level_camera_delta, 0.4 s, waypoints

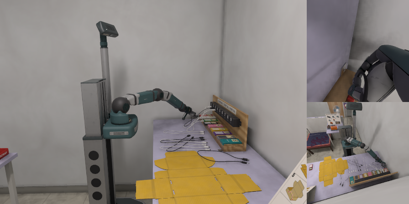R 402 541 1910, 86 51 8, -9 0 100, 0, tips 19 38 103, 20 49 104, 7 44 65. Base. Camera 580, -1 20 98, 100 3 0

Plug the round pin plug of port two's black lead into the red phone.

R515499498501501500500t501517491i503484491m500501498
